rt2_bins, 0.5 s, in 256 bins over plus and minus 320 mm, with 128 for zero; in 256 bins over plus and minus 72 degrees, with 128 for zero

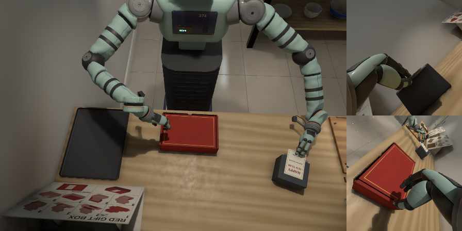R 480 -126 1007, -2 -7 -100, 18 98 -7, 30, tips 13 18 105, 18 60 106, 3 60 105. L 551 481 942, 73 -37 -57, -50 26 -82, 0, tips 13 -31 104, 18 -43 106, 3 -44 105. Base. Camera 870 -21 1924, -43 -5 -90, -6 100 -3

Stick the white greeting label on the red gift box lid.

0 128 128 128 128 128 128 160 128 128 128 128 128 128 128 128 128 126 128 132 128 128 128 255 128 127 128 128 129 128 128 129 127 128 128 128
